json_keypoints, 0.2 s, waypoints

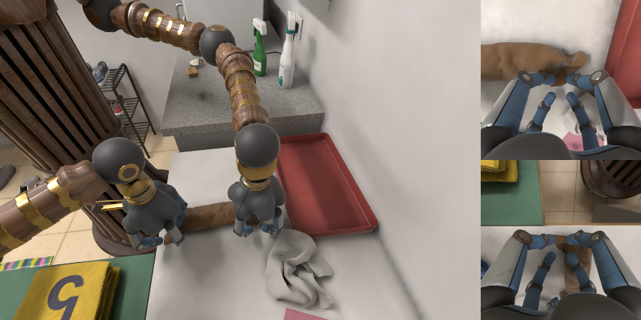R 534 -273 861, 0 0 -100, 34 94 0, 39, tips 0 -29 179, 29 0 179, 0 30 179, -29 0 179. L 751 -168 861, 0 0 -100, 34 94 0, 39, tips 0 30 179, 29 0 179, 0 -29 179, -30 0 179. Base. Camera 834 -444 1419, -26 62 -74, 94 33 -5
{"right": {"points": [534.1, -273.1, 980.9, 524.2, -300.7, 860.9, 544.5, -245.0, 861.0], "thumb": [0.0, -29.1, 178.6], "index": [29.2, 0.3, 178.9], "middle": [0.3, 29.8, 178.8], "ring": [-29.0, -0.4, 179.0]}, "left": {"points": [751.4, -168.5, 980.7, 761.2, -140.5, 860.7, 740.8, -196.1, 860.7], "thumb": [0.0, 29.6, 178.9], "index": [29.2, -0.2, 178.7], "middle": [0.0, -29.3, 178.6], "ring": [-29.5, 0.2, 178.6]}, "base": [0.0, 0.0, 0.000]}

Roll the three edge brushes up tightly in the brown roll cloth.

{"right": {"points": [533.8, -273.2, 971.9, 523.8, -301.2, 851.9, 544.3, -244.9, 852.0], "thumb": [0.0, -29.4, 178.7], "index": [29.7, 0.3, 179.1], "middle": [0.3, 30.2, 179.0], "ring": [-29.5, -0.4, 179.2]}, "left": {"points": [751.2, -168.7, 971.6, 761.2, -140.7, 851.6, 740.8, -196.6, 851.6], "thumb": [0.0, 29.4, 179.2], "index": [29.3, -0.2, 178.8], "middle": [0.0, -30.1, 178.7], "ring": [-30.0, 0.2, 178.7]}}
